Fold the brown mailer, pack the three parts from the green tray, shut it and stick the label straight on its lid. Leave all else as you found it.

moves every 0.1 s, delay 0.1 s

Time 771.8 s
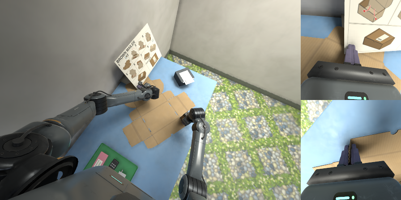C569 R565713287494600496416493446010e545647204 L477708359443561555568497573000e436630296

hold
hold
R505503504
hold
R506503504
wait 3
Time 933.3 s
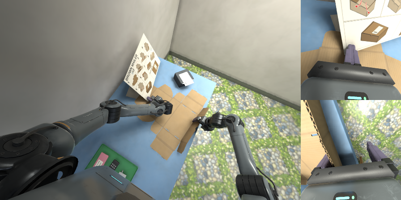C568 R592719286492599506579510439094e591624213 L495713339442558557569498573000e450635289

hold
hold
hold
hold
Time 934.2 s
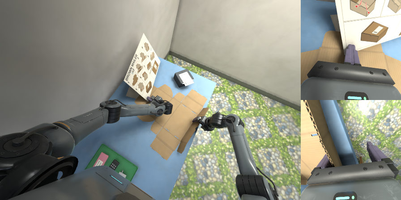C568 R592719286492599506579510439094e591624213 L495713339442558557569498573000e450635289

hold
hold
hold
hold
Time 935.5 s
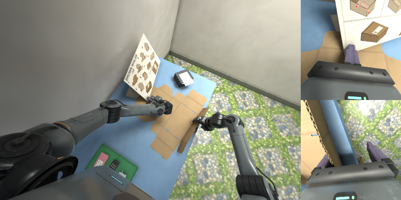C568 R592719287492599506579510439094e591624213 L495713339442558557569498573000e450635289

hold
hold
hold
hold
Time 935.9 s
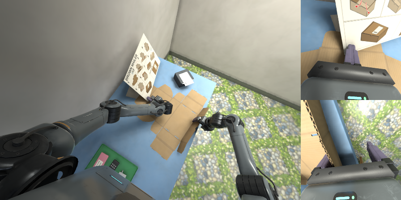C568 R592719287492599506579510439094e591624213 L495713339442558557569498573000e450635289

hold
hold
hold
hold
hold
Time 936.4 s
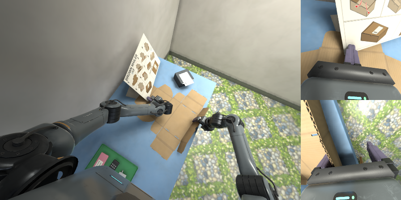C568 R592719287492599506579510439094e591624213 L494713339441558557569498573000e450635289

hold
hold
hold
hold
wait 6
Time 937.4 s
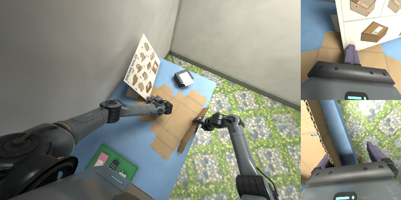C568 R592719287492599506579510439094e591624213 L494713339441558557569498573000e450635289

hold
hold
hold
hold
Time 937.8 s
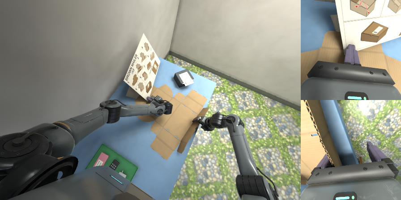C568 R592719287492599506579510439094e591624212 L494713339441558557569498573000e450635289

hold
hold
hold
hold
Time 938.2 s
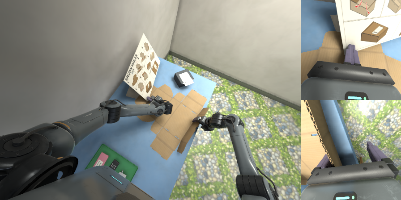C568 R592719287492599507579510439094e591624212 L494713339441558557569498573000e450635289

hold
hold
hold
hold
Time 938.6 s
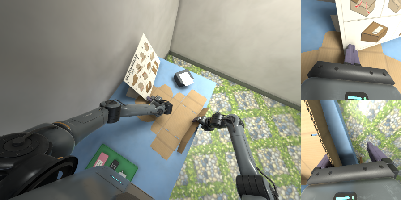C568 R592719287492599507579510439094e591624212 L494713339441558557569498573000e450635289

hold
hold
hold
hold
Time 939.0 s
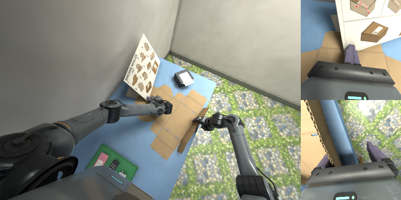C568 R592719287492599507579510439094e591624212 L494713339441558557569498573000e450635289

hold
hold
hold
hold
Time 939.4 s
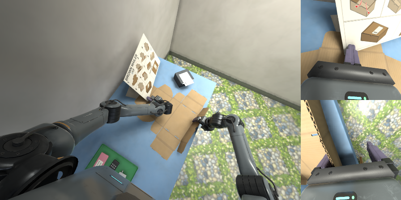C568 R592719287492599507579510439094e591624212 L494713339441558557569498573000e450635289

hold
hold
hold
L468510512
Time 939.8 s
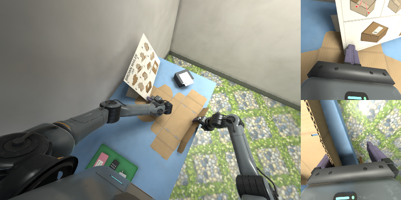C568 R592719287492599507579510439094e591624212 L494712339441558557569498573000e450635289

hold
hold
hold
hold
L467510512
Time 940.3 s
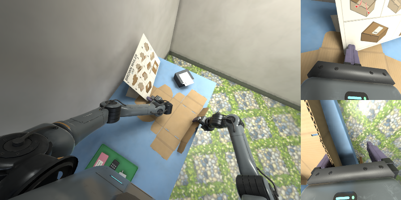C568 R592719287492599507579510439094e591624212 L494713339441558557569499573000e450635289

R516519478
hold
hold
hold
L467510513
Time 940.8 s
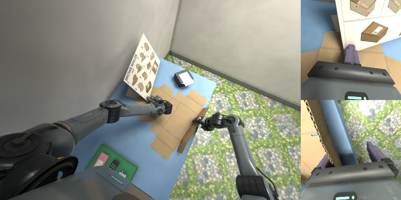C568 R592719287492599507579510439094e591624212 L494713339441558557569498573000e450635289

hold
hold
hold
hold
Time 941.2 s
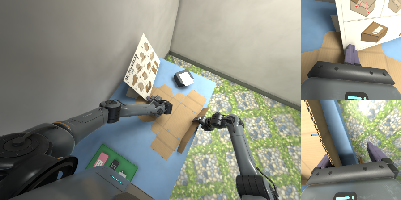C568 R592719287492599507579510439094e591624212 L494713339441558557569499573000e450635289

hold
hold
hold
hold
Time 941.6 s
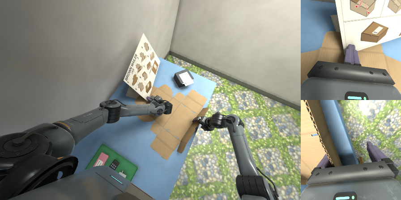C568 R592719287492599507579510439094e591624212 L494713339441558557569499573000e450635289

hold
hold
hold
hold
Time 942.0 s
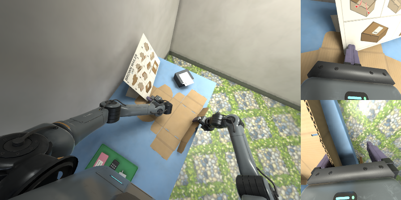C568 R592719287492599507579510439094e591624212 L494713339441558557569499573000e450635289

hold
hold
hold
hold
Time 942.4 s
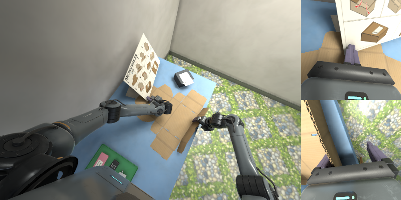C568 R592719287492599507579510439094e591624212 L494713339441558557569499573000e450635289

hold
hold
hold
hold
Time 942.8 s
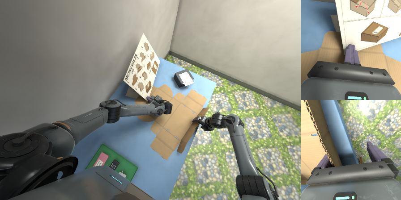C568 R592719287492599507579510439094e591624212 L494713339441558557569499573000e450635289

hold
hold
hold
hold
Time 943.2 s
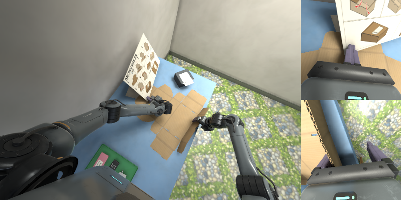C568 R592719287492599507579510439094e591624212 L494713339441558557568499573000e450635289

hold
hold
hold
hold
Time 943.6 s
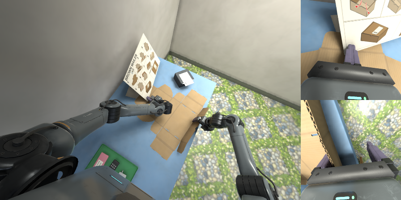C568 R592719287492599507579510439094e591624212 L494712339441558557568499573000e450635289

hold
hold
hold
hold
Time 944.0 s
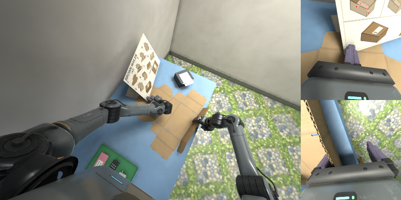C568 R592719287492599507579510439094e591624212 L494713339441558557568499573000e450635289

hold
hold
hold
hold
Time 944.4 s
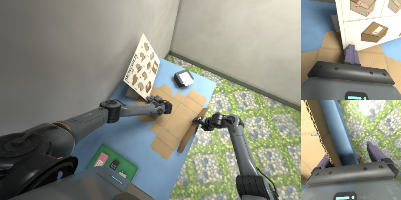C568 R592719287492599507579510439094e591624212 L494712339441558557568499573000e450635289

hold
hold
hold
hold
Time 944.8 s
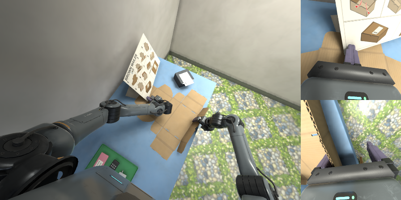C568 R592719287492599507579510439094e591624212 L494712339441558557568499573000e450635289

hold
hold
hold
hold
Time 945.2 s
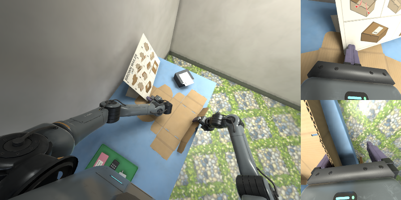C568 R592719287492599507579510439094e591624212 L494712339441558557568499573000e450635289

hold
hold
hold
hold
hold
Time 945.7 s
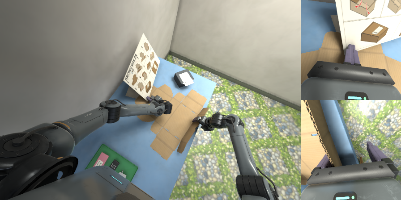C568 R592719287492599507579510439094e591624212 L494712339441558557568499573000e450635289

hold
hold
hold
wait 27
R517518477 L469509511
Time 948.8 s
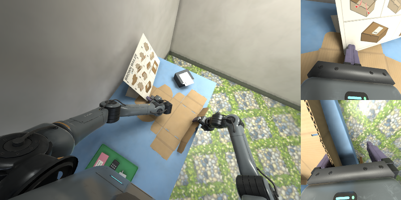C568 R592719287492599507579510439094e591624212 L493712339441557557568499573000e450635289

hold
hold
hold
L468509511
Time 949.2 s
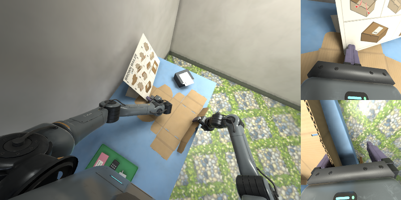C568 R592719287492599507579510439094e591624212 L493712339441558557569498573000e449635289

hold
hold
hold
L468509511
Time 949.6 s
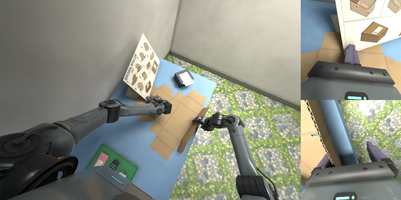C568 R592719287492599507579510439094e591624212 L493712339441558557569498573000e449635289

hold
L467509512
hold
hold
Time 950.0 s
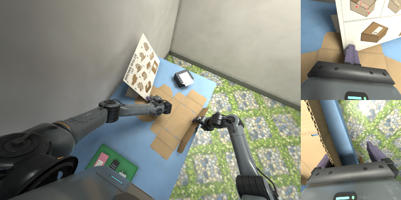C568 R592719287492599507579510439094e591624212 L493712339442558557569498573000e449635289

hold
hold
hold
hold
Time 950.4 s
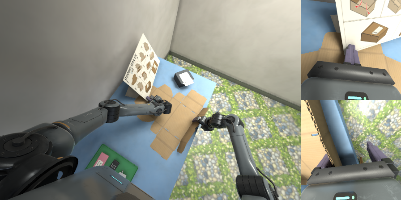C568 R592719287492599507579510439094e591625212 L493712339442558557569498573000e449635289

hold
hold
hold
hold
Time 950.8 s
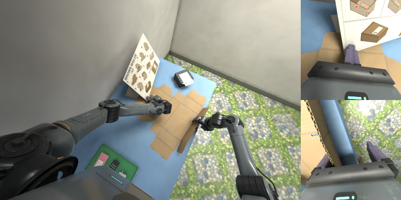C568 R592719287492599507579510439094e591625212 L493712339442558557569498573000e449635289

hold
hold
hold
L467509512
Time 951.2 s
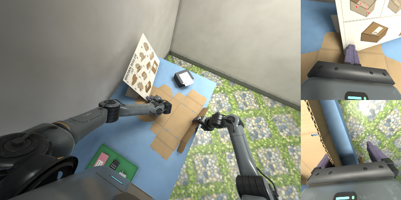C568 R592719287492599507579510439094e591625212 L493712340441558557569498573000e449635289

hold
hold
hold
hold
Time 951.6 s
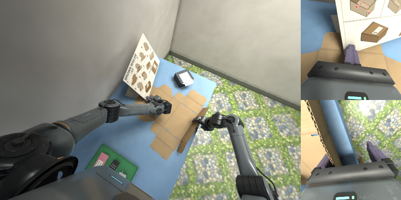C568 R592719287492599507579510439094e591625212 L493712340442558557569498573000e448635290

hold
hold
hold
hold
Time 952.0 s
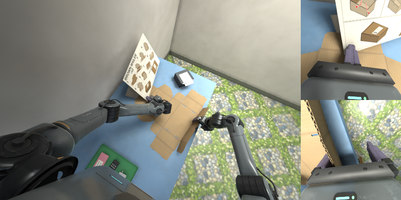C568 R592719287492599507579510439094e591625212 L493712340441558557569498573000e448635290

hold
hold
L467509512
hold
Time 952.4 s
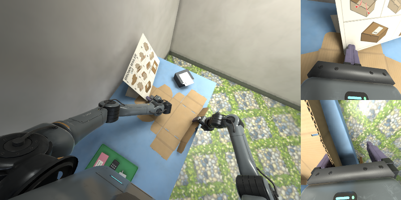C568 R592719287492599507579510439094e591625212 L493712340441558557569498573000e448635290

hold
hold
hold
hold
hold
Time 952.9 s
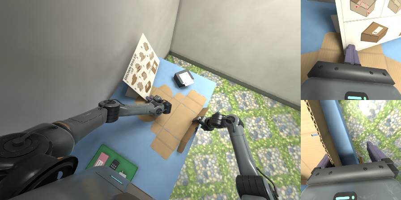C568 R592719287492599507579510439094e591625212 L493712340442558557569498573000e448635290

hold
hold
L467509512
hold
R518518476
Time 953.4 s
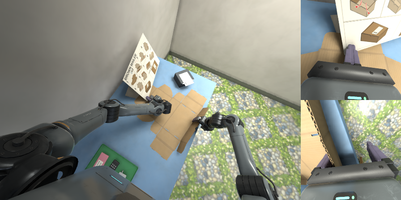C568 R592719287492599507579510439094e591625212 L493712340442558557569498573000e448635290

hold
hold
hold
hold
hold
